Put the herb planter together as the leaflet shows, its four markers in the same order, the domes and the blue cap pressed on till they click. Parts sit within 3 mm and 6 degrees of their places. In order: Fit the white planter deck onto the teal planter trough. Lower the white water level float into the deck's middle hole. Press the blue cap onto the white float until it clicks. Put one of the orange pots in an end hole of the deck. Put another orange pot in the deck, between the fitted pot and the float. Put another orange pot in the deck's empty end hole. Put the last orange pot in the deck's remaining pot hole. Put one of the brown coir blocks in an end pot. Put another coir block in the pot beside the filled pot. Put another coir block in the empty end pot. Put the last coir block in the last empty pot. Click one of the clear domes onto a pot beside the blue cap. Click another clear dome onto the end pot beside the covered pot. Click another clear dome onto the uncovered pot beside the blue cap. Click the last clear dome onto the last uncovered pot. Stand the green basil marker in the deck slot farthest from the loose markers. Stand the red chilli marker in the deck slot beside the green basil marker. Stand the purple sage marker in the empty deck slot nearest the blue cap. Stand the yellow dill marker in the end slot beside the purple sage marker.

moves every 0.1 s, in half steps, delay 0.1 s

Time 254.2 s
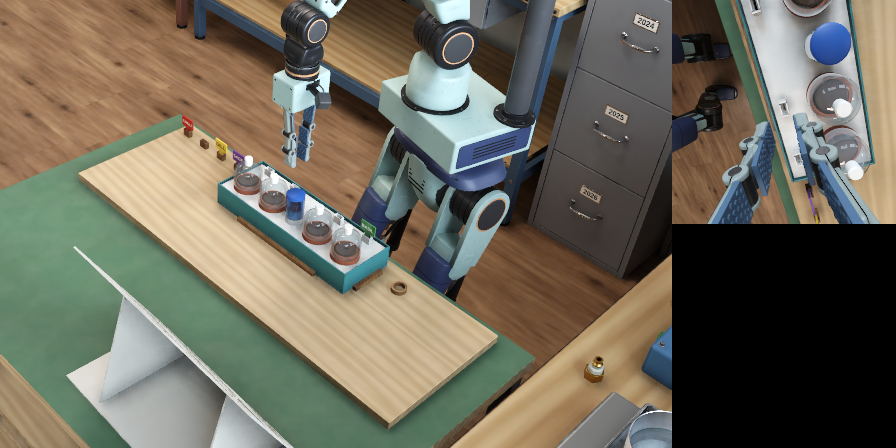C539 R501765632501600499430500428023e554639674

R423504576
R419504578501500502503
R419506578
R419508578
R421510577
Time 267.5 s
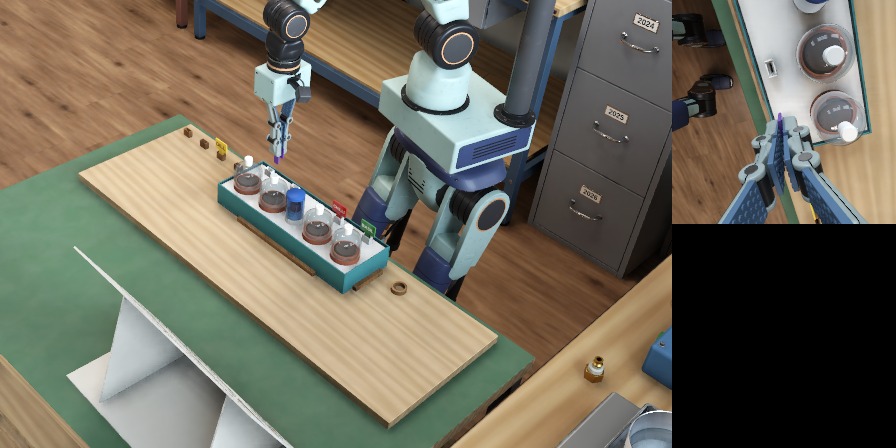C539 R497768635500600500430500428002e552639673

R534518467
R519520482
R508512493
hold
R500500500500500500500
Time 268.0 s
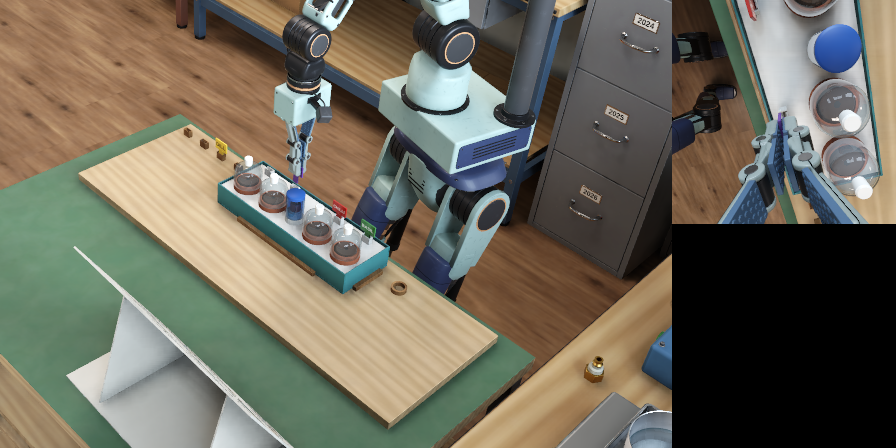C539 R506771627500600500430500428002e552640670

hold
hold
R499504503
R499510503497500499500
R498514501
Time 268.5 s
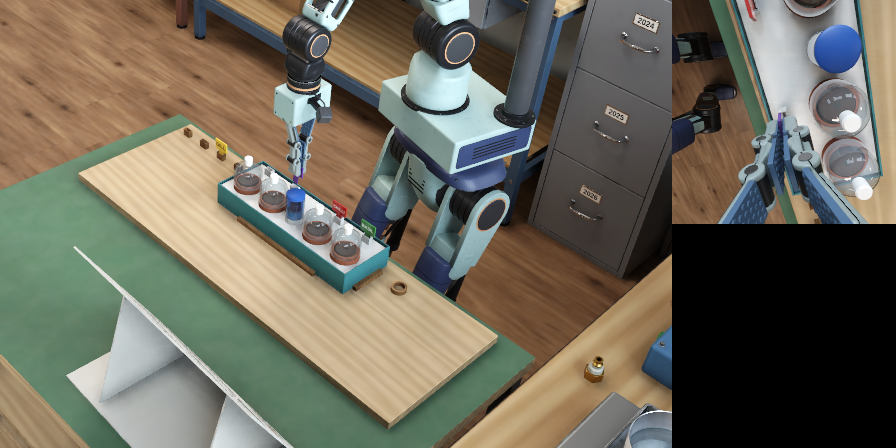C539 R506772627501600500430500428002e551640670

R498512501
R501514502
R501518502
R500518500
R499514503
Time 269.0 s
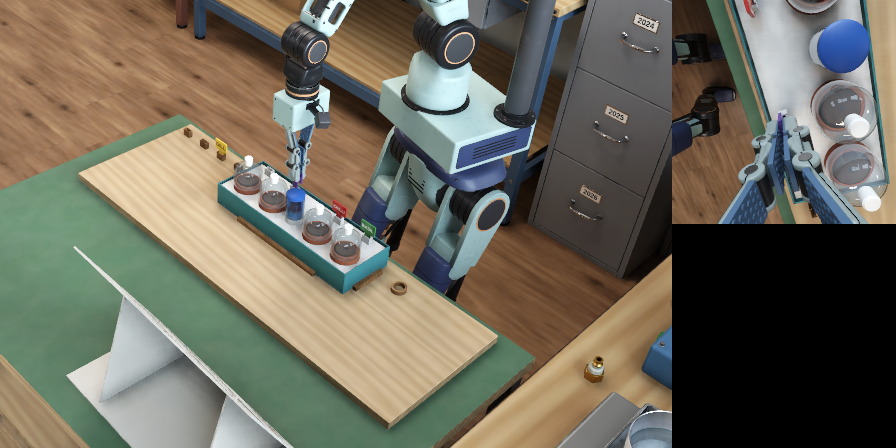C539 R506776627501600499430500429002e548641669

R500508500
R498504501
hold
hold
R500500500500500500510
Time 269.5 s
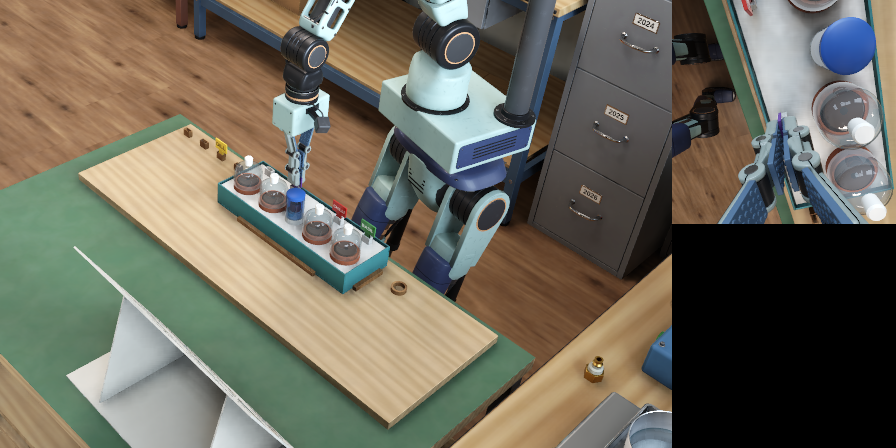C539 R506778627501600499430500428002e547642668

R500500500501500502507
hold
R500500500500500500500
hold
hold
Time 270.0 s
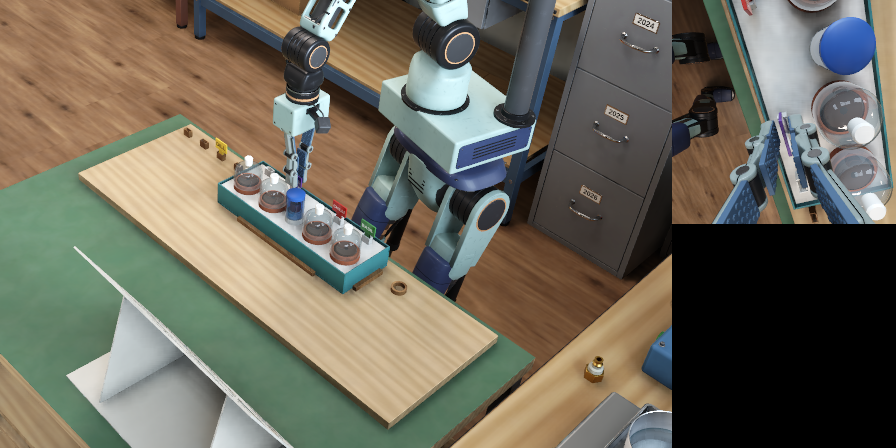C539 R505778627501600499430500429013e548642668

hold
R500484500
R499466503
R489460511
R477464522500500500504
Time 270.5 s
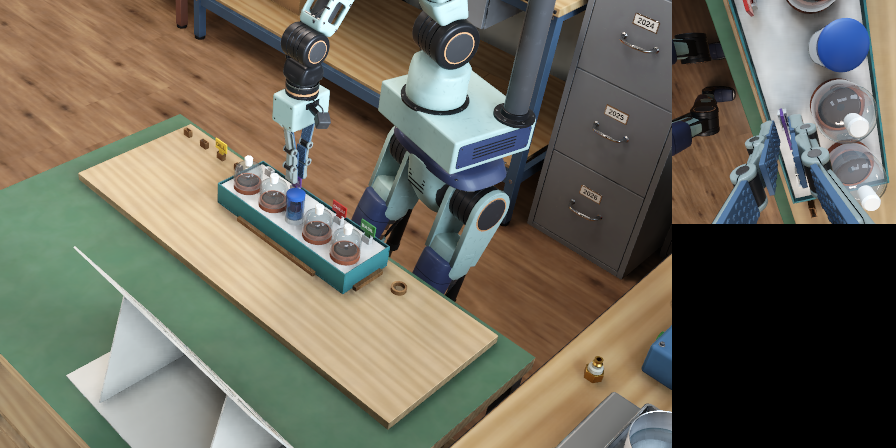C539 R505773628500600499430499429013e551640671

R455472544
R439480561500500500507
R427488570
R424496574502500499504
R422504575
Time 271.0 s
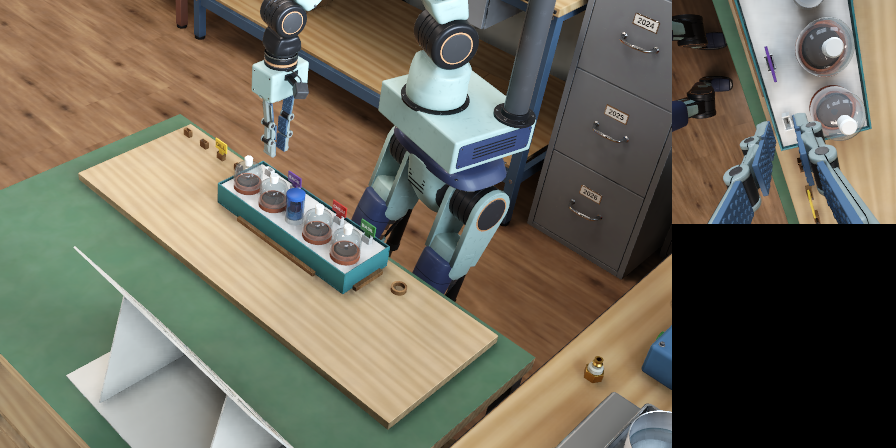C539 R490767642501600498430499429023e548640676

R424510574
R428518572
R431526569
R439536557
R451542545
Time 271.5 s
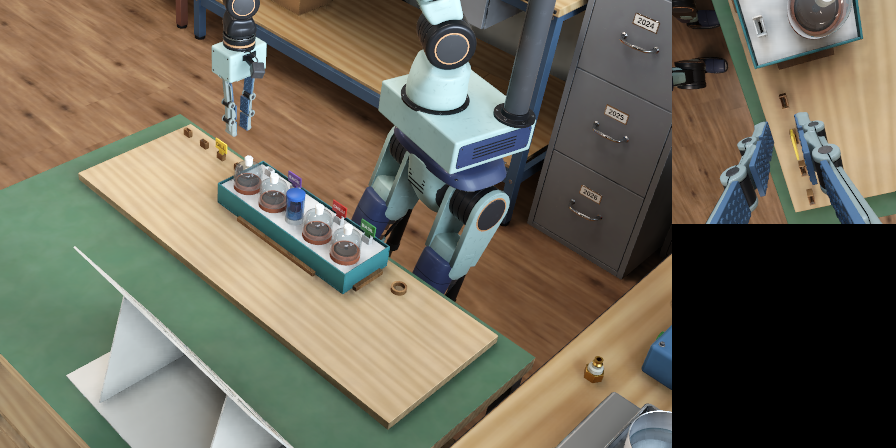C539 R470772662501600499430500429026e533646680

R472538526e469520497
R489530511
R496518501501498504500
hold
hold
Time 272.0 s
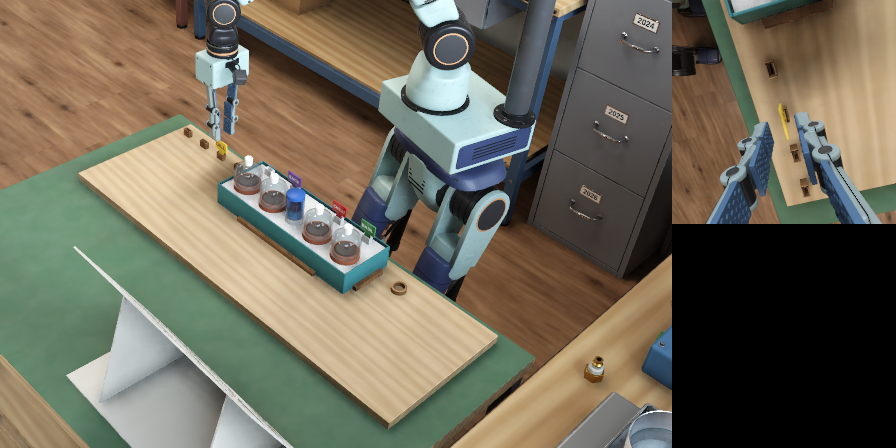C539 R464780667500600499430500428026e528650680

hold
R500516500500502500497
R498530501500502500493
R498536501
R498530501500500500497
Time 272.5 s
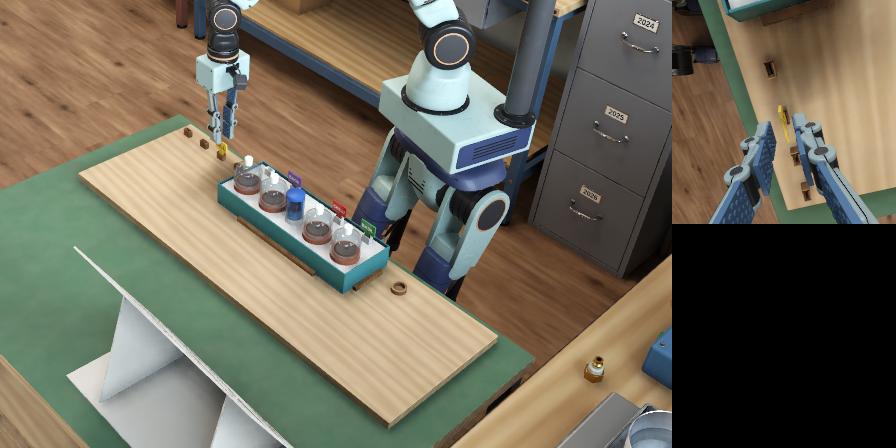C539 R464784667500600499430499429019e525652679

R501522502
R500516500
hold
hold
hold
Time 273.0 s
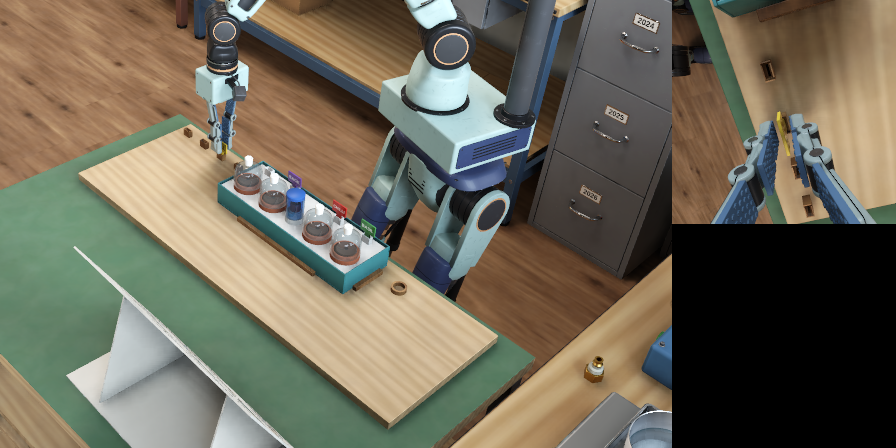C539 R464789667500600499430500429015e523654679

R500500500500500500484
hold
hold
hold
hold
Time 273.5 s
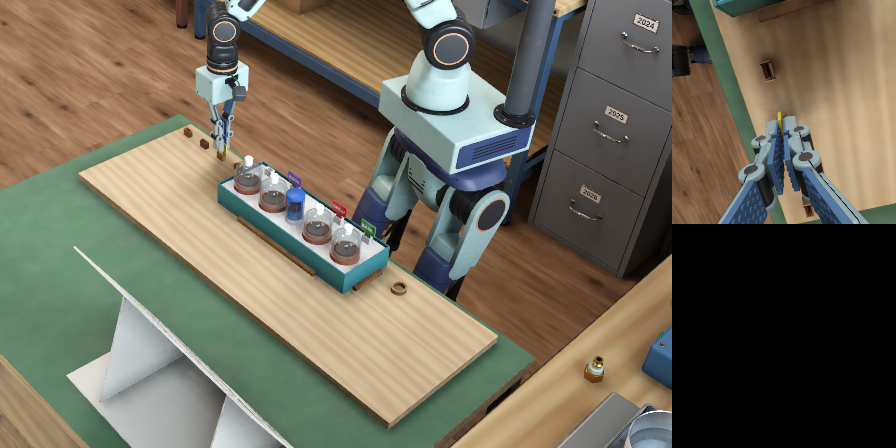C539 R464789667500600499430500429002e523654679

hold
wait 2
R500484500
R500470500
R503458497
R511454491
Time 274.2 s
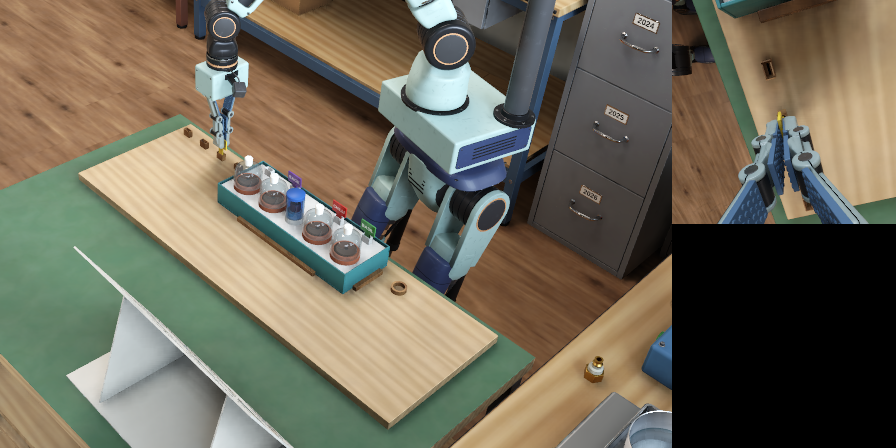C539 R464786667500600500430500429002e525652679

R528454474
R545456456
R557462443500500500500
R563468438
R565474437
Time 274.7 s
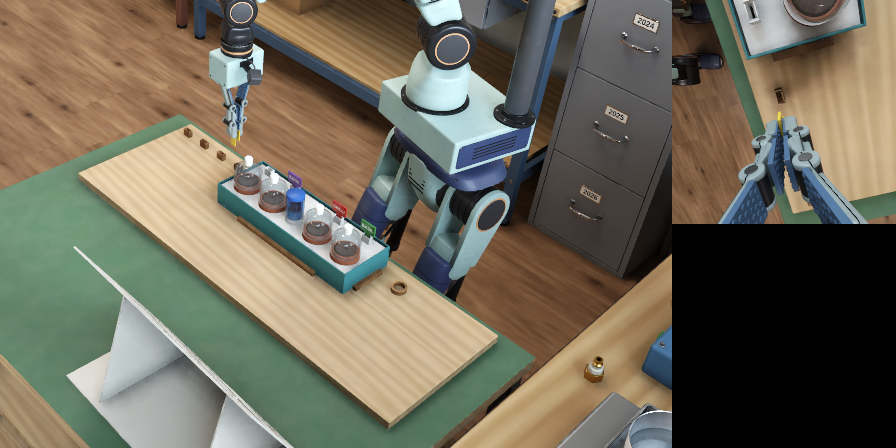C539 R475773656499600499430499429002e540643677

R565480437
R559490442497500499500
R548500453
R530510468
R517516482499500498500
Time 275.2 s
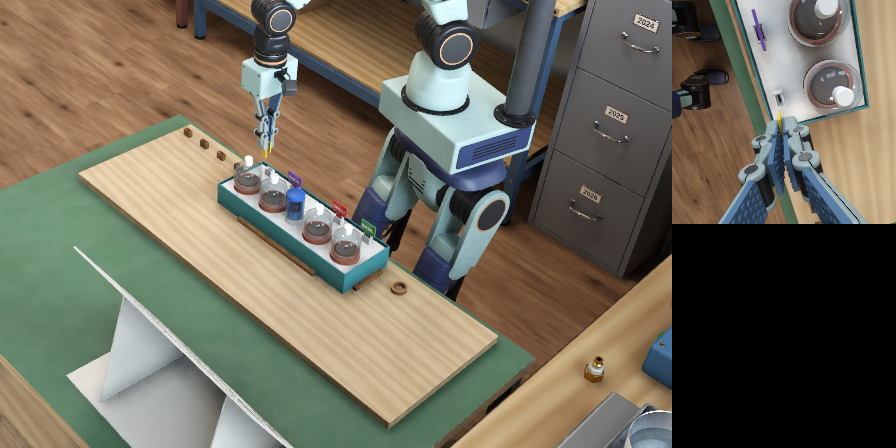C539 R490769642499600499430498429002e548641674

R508512493
hold
hold
hold
R496502501502502499500
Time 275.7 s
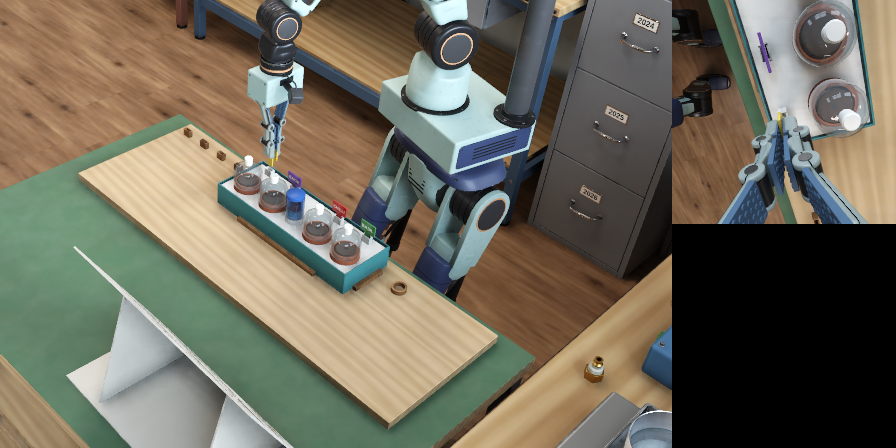C539 R492771640500600498430499429002e548641674

R495504504504504499500
R497506503
R500506500
R502508499
R502512499
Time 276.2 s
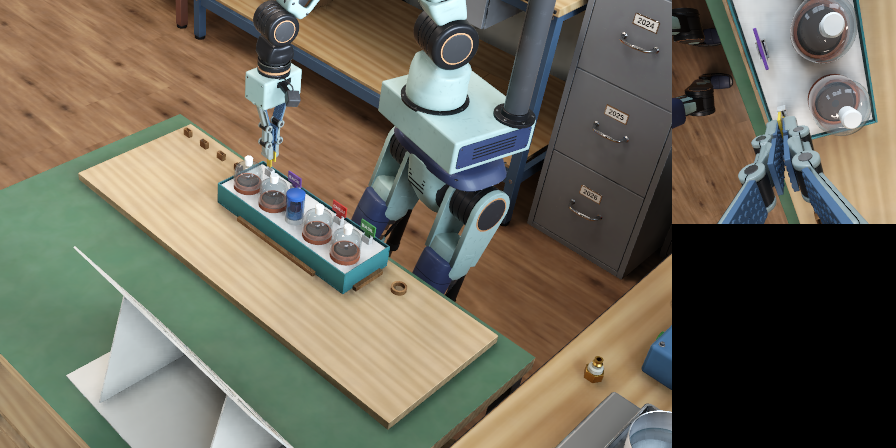C539 R491773640500600500429500430002e546642673

R500516500
R500518500
R502516499
R500514500501500502500
R500510500
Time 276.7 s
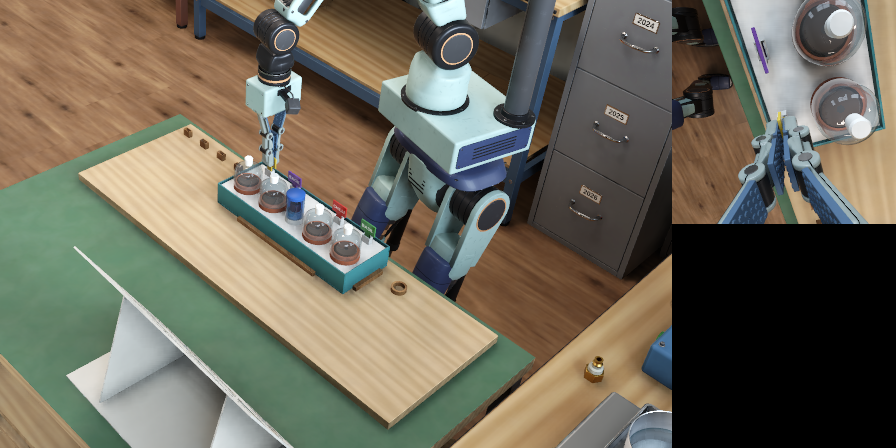C539 R492777640500600500429500430002e543643672

hold
hold
R500500500500500500510
R500500500500500500507
hold
hold
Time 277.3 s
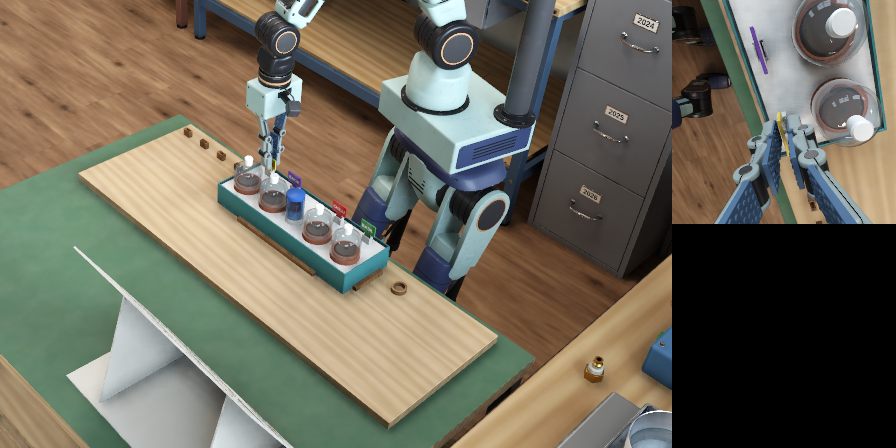C539 R492778640500600500429500430013e543643671

hold
hold
R500486500
R500470500500500500514
R503450503
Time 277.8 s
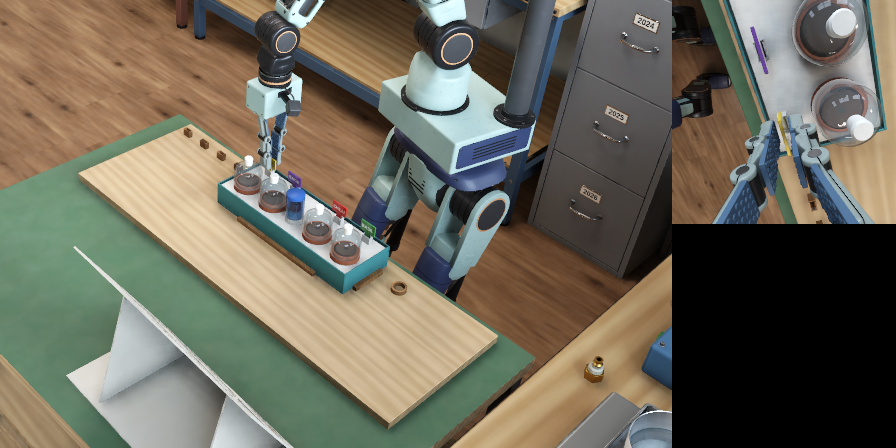C539 R492776640500600500429500430013e545642672

R505434507500498500540
R508420510499498498539
R513416512499498498500
R514424514
R513440512
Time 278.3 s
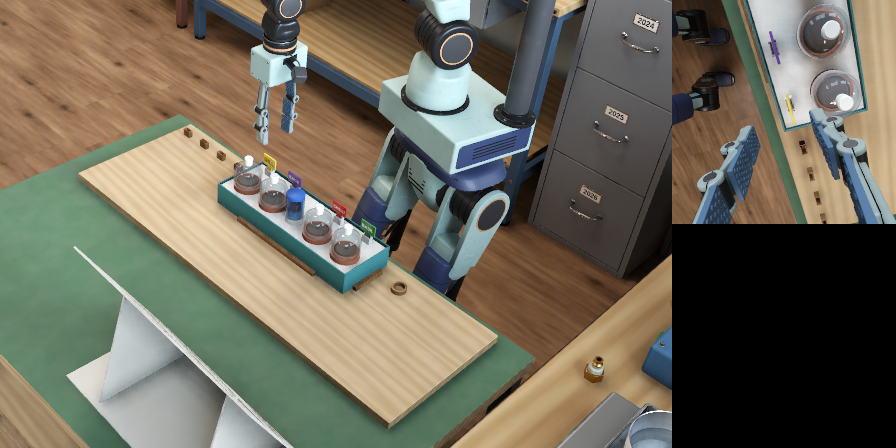C539 R493758642500600499430500429060e557638678

R508464510499500498500
R506482509
hold
hold
hold
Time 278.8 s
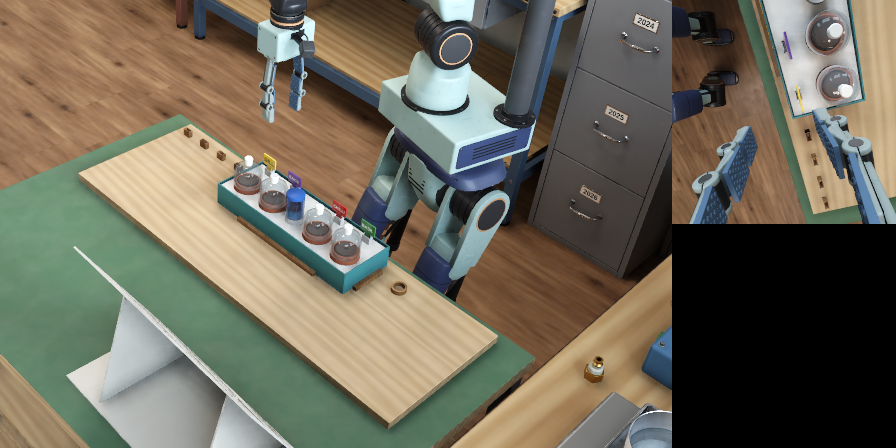C539 R496749645500600499430499429060e565636680

R500500500
hold
hold
hold
hold
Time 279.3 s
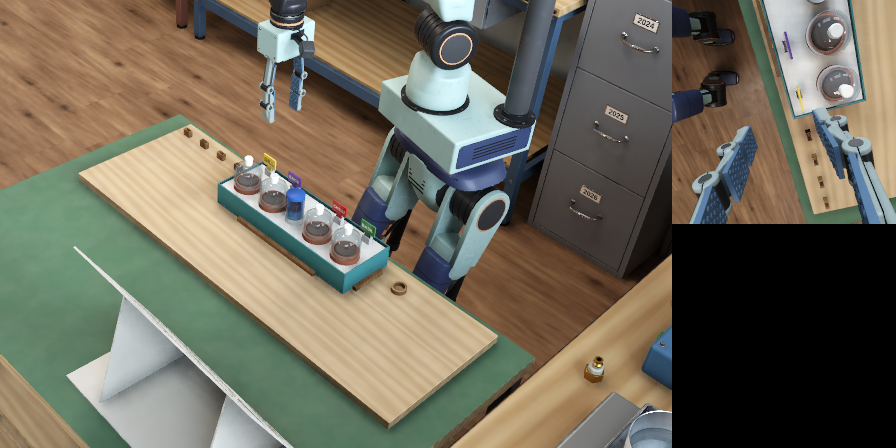C539 R496749645500600499430500429060e564636680

hold
hold
hold
hold
hold
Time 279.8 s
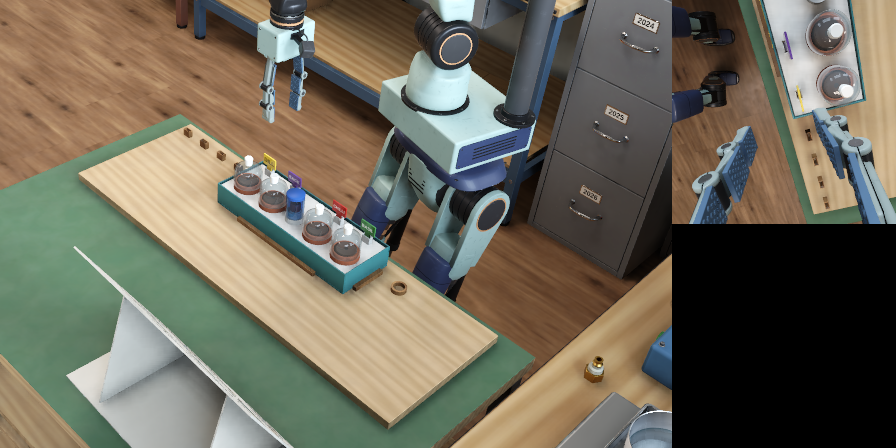C539 R496749645500600499430500429060e564636680

done
